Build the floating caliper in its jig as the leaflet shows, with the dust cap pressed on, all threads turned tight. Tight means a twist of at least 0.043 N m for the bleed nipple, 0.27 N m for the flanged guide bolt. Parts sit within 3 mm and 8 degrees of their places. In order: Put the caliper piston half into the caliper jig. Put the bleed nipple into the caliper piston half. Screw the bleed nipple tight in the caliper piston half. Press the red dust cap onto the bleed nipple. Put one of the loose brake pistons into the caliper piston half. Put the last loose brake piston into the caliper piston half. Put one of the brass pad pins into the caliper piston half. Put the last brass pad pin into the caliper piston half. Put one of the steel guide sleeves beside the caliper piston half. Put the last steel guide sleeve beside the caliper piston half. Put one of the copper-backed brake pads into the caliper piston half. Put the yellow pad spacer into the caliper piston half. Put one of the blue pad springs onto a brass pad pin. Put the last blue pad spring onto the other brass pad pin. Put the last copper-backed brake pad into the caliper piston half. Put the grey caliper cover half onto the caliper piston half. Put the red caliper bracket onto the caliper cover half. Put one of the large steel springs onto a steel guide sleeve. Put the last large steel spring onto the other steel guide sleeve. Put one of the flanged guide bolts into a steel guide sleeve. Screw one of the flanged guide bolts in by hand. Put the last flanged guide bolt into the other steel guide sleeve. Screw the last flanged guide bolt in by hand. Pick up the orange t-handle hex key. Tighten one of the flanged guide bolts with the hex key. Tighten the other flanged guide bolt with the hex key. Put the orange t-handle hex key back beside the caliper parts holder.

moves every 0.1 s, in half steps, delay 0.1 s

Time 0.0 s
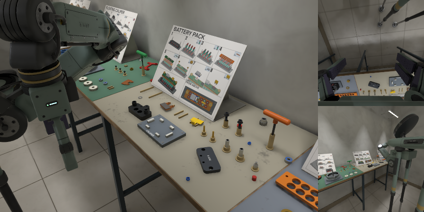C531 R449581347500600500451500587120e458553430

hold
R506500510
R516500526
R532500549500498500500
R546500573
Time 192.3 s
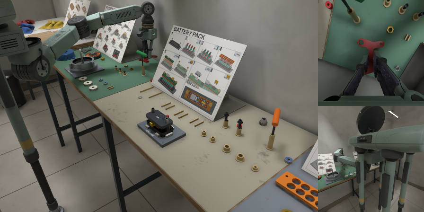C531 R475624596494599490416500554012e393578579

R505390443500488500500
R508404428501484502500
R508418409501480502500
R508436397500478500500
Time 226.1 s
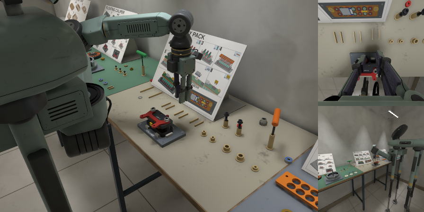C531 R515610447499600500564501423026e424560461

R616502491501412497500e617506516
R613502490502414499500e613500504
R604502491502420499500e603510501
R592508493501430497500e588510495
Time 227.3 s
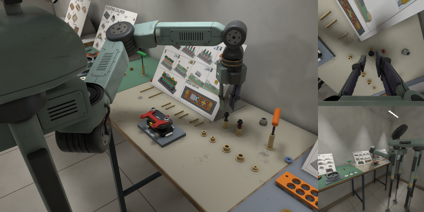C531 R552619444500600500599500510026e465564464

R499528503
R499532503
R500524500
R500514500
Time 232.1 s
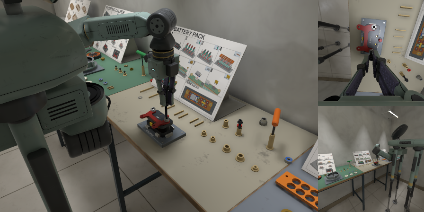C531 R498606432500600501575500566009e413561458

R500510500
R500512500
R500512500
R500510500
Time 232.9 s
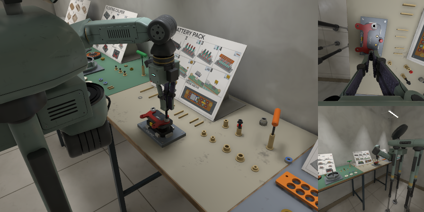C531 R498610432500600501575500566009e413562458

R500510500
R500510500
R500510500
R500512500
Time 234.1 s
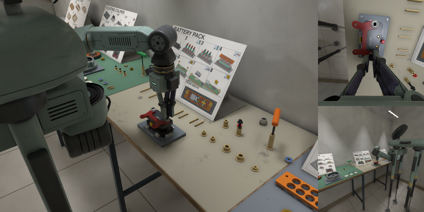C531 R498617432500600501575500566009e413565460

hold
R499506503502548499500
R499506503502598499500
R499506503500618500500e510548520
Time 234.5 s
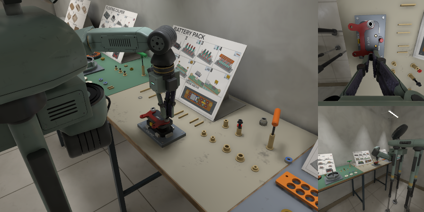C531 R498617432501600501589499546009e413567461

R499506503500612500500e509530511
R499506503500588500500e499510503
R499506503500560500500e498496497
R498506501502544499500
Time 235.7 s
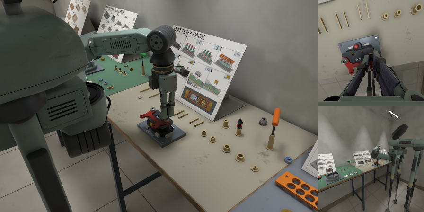C531 R498617433501600499530498405009e414574463

R501506502502612499500e504506502
R499506503502586499500e505510504
R499506503500560500500e499496498
R499506503501544502500e498490497
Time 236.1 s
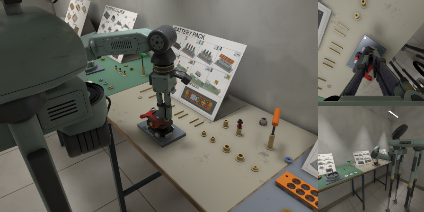C531 R499617433501600498460499408009e415575464

R499506503501540502500
R499506503500540500500
R499506503502546499500e499498498
R501506502502572499500e501492497
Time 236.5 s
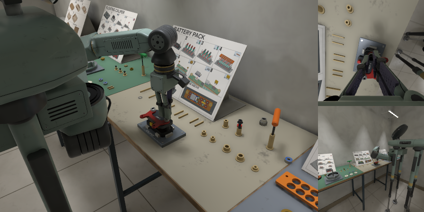C531 R499617433501600498435499424009e415575464

R501506502503602501500e503496501
R501506502501614502500e505496501
R500506500500618500500e503500501
R500506500500620500500e502504503
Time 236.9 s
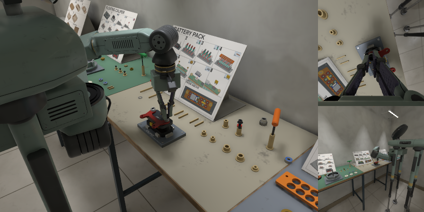C531 R499617433499600498401499487009e416574464

R500506500500620500500e502496499
R498506501502618499500e499498498
R498506501502618499500e501506502
R498506501500620500500e502500499
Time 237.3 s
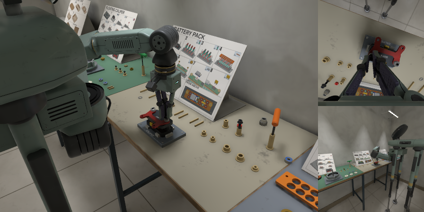C531 R499617432499600500426500567008e416573464

R498506501500616500500e506518506
R498506501500588500500
R499506503500556500500
R500506500500544500500
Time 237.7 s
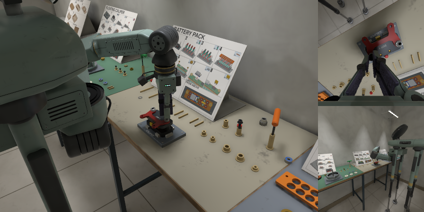C531 R499618432499600500489500599008e417577465

R500506500501542502500
R498506501500540500500e505516504
R499506503500538500500
R499506503500524500500
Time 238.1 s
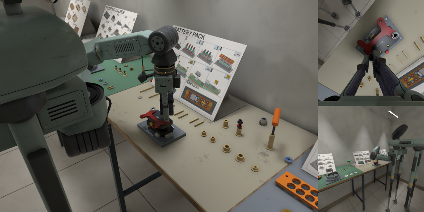C531 R499618432500600500518500598008e419581467

hold
hold
R500500500
hold
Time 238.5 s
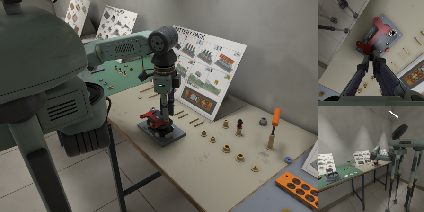C531 R498618432500600500525500597008e420582467

hold
hold
R501500502500500500510
hold
hold
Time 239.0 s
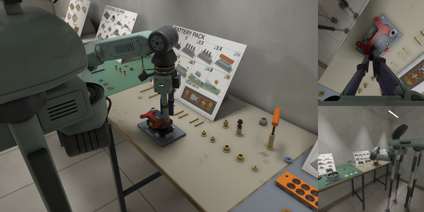C531 R499617432500600500525500597010e420582467

hold
R499500498500496500500
R500502500500460500500
R498504501502414499500
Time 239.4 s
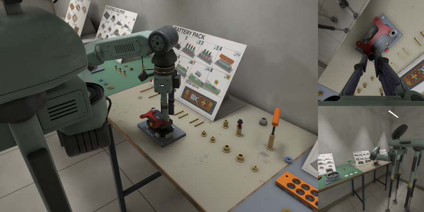C531 R499618432500600500522500598019e420582467

R498504501502386499500e471438475
R500502500499382498500
R501500502499382498500e476434468
R501500502499382498500e482446471
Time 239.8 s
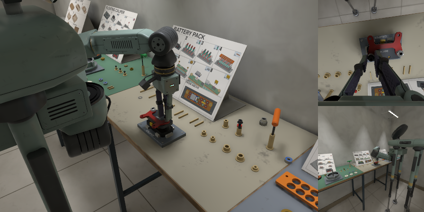C531 R499618432500600500443499582019e415571463

R500498500499380498500e489468481
R501500502499378498500e494492494
R501500502500382500500e501510506
R500500500500380500500e502506503
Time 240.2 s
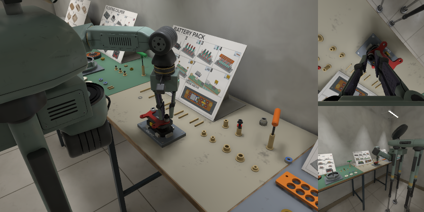C531 R499618433500600500400500507019e412563459

R498500501500380500500e497494495
R498500501500380500500e496496498
R498500501500378500500e500508504
R500500500500382500500e499504503
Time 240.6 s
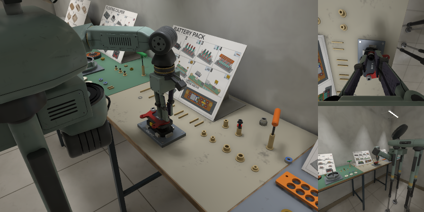C531 R498618433500600500431500427019e412563459

R500500500500382500500e497494495
R500498500500380500500e498496497
R498498501500378500500e496498498
R500500500500378500500e498502501
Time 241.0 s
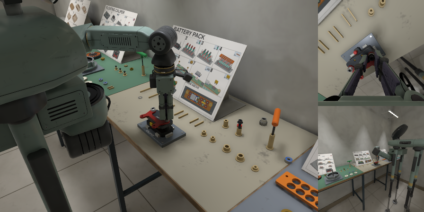C531 R498618433500600500512500401019e412563459

R499500498500378500500e499498498
R499500498500380500500e500500500
R500500500500378500500e499496498
R500500500500380500500e500500500
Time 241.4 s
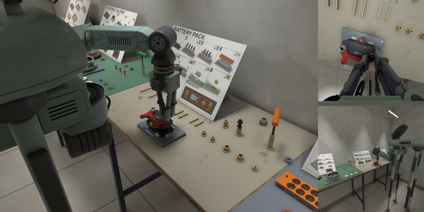C531 R498618433500600500585500447019e412563458

R500500500500378500500e499496498
R499498498500378500500e500500500
R499500498500380500500e498486492
R502500499500386500481e498486492
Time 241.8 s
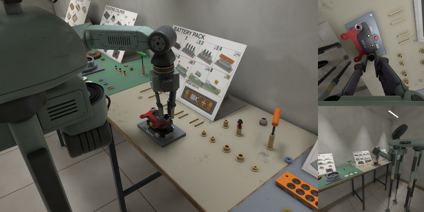C531 R498618433500600500594500533019e412563458

R500500500500420500500
R500500500500464500500
hold
hold
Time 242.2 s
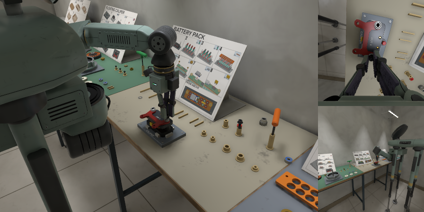C531 R498618433500600500569500573011e411560456

hold
R500500500500504500500
R500500500500540500500e507530519
R499500503500588500500
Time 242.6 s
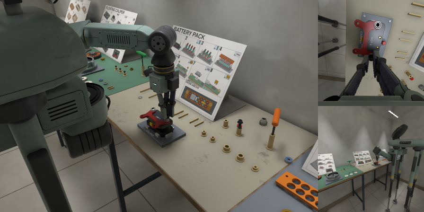C531 R498618432500600500571500570010e411560456

R499502503500616500500
R501502502500618500500e518556526
R501502502500618500500e511532514
R499502503500620500500e504508502
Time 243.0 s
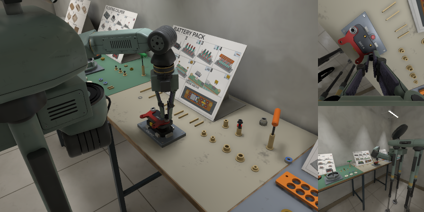C531 R498618433500600500600500494010e414572463

R498502501500620500500e499498498
R498502501500620500500e504508502
R500502500500620500500e504504502
R501502502500620500500e502496499
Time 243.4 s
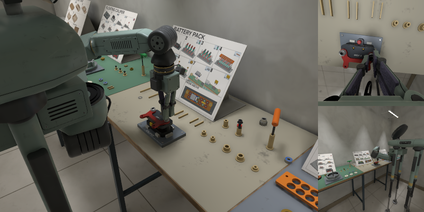C531 R498618433500600499559499419010e415574463

R501502502502620499500e500500500
R499502503502620499500e501506502
R499502503500618500500e499498498
R498502501501622502500e498490497
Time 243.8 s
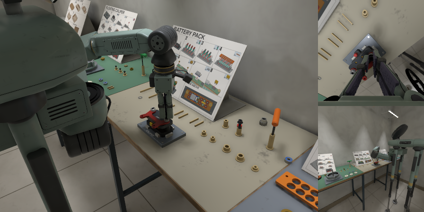C531 R499618433501600500475500403010e415574464

R498502501503622501500e502496499
R498502501500616500500e500500500
R499502503500592500500e504508502
R499502503500562500500e499498498
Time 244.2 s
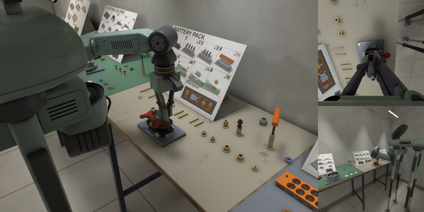C531 R499618433500600499410500456010e415573464

R499502503501546502500e498488497
R498502501503540501500
R499502503502540499500
R499502503500540500500e500502500
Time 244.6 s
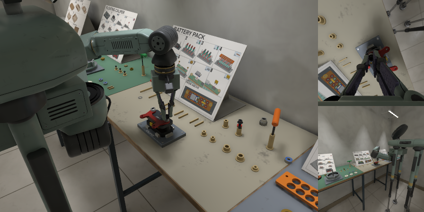C531 R499618432500600500401500490010e415573464

R499502503500566500500e498494497
R498502501500596500500e495492496
R498502501500614500500e501496497
R498502501502620499500e503506501
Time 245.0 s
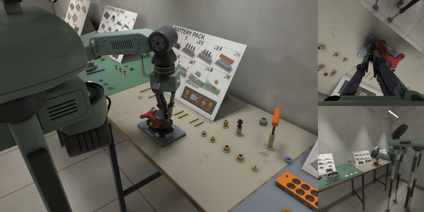C531 R499618432500600499410501545010e415573464

R498502501502622499500e500504500
R498502501500620500500e507520508
R498502501501592502500
R499502503501560502500
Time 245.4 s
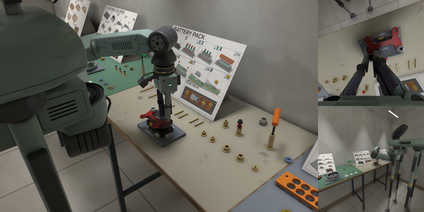C531 R499618432500600499476501597010e416576464

R499502503500546500500
R499502503500540500500
R498502501502540499500
R498502501502538499500
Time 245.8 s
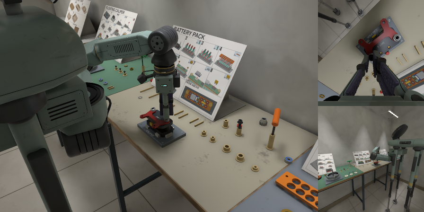C531 R499618432500600499510501599010e419582467

R499502503500526500500
hold
hold
R500500500500500500500
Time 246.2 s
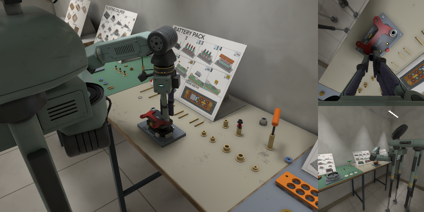C531 R498618432500600500526500597010e420585468

hold
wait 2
R500500500500500500510
R500500500500500500509
hold
